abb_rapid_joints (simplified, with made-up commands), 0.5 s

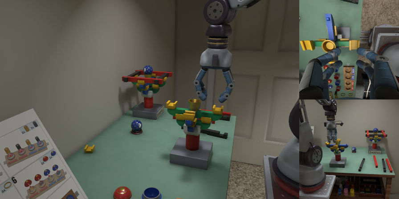R joints 16 -13 136 0 57 162, 575 -80 1028, 2 0 -100, -100 -3 -2, 39, tips 18 -28 146, 18 27 146, -18 27 146, -18 -27 146. Torso joints 345. Base. Camera 494 672 1263, 35 -88 -32, -93 -36 -2
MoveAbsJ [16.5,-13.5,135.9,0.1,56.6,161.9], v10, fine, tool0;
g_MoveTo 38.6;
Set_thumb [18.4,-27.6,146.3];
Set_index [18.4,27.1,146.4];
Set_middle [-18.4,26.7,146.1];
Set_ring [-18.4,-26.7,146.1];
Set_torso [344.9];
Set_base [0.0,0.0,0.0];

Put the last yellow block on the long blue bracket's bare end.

MoveAbsJ [8.8,0.1,121.7,1.9,55.3,164.0], v300, fine, tool0;
Set_thumb [18.4,-27.8,146.6];
Set_index [18.4,28.1,146.7];
Set_middle [-18.4,27.9,146.4];
Set_ring [-18.4,-27.7,146.1];
Set_base [0.1,0.0,0.0];
